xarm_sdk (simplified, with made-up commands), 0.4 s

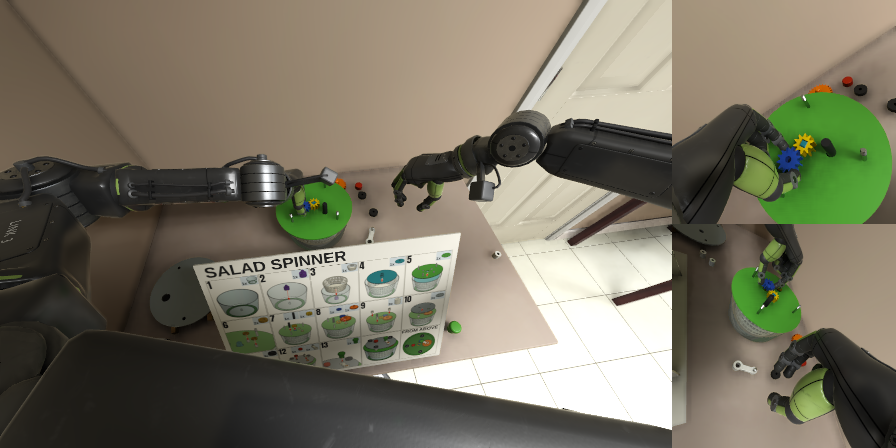R 454 -103 183, 0 0 -100, 36 93 0, 26, tips 15 26 124, 24 67 126, 7 67 126, -10 40 66, -21 39 59. L 454 147 129, 4 -13 -99, -97 -24 -1, 15, tips 15 -26 124, 15 -66 125, 7 -45 63, -10 -42 56, -22 -41 51. Base. Head 9 56. Camera 94 11 606, 55 8 -83, 15 -99 0
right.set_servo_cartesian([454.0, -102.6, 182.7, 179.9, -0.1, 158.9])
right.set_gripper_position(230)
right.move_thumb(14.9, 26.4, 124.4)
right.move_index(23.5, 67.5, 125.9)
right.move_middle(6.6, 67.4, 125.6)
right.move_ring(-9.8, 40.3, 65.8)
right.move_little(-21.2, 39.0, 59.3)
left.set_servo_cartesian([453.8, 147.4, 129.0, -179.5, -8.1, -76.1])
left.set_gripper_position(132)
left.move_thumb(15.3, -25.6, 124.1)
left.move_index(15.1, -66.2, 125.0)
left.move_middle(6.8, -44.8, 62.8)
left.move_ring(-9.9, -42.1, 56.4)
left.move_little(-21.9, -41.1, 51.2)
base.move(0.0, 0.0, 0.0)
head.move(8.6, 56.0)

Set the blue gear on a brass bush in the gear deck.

right.set_servo_cartesian([453.7, -102.3, 182.9, 179.9, -0.1, 159.0])
right.set_gripper_position(229)
right.move_thumb(15.1, 25.9, 124.5)
right.move_index(23.5, 67.6, 125.9)
right.move_middle(6.6, 66.9, 125.6)
right.move_ring(-9.8, 40.3, 65.9)
right.move_little(-21.0, 39.0, 59.7)
left.set_servo_cartesian([454.0, 148.2, 123.3, -179.5, -8.1, -76.1])
left.set_gripper_position(0)
left.move_thumb(16.3, -37.5, 121.1)
left.move_index(17.1, -54.2, 122.0)
left.move_middle(6.8, -44.8, 62.7)
left.move_ring(-9.9, -43.1, 55.4)
left.move_little(-21.9, -42.1, 51.2)
